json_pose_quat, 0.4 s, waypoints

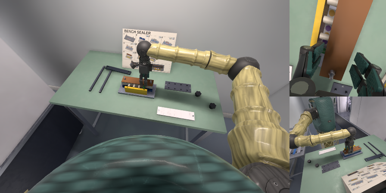R 701 -35 102, -1 0 -100, 97 -24 -1, 69. Base. Head -3 54. Camera 124 -5 695, 59 -3 -81, -5 -100 0
{"arm": {"position": [0.701, -0.035, 0.102], "rotation": [0.003, -0.788, -0.616, 0.003], "gripper": 0.069}, "base": [0.000, 0.000, 0.000], "head": [-0.055, 0.940]}

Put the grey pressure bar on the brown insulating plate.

{"arm": {"position": [0.748, 0.013, 0.130], "rotation": [0.002, -0.795, -0.606, 0.004], "gripper": 0.065}}
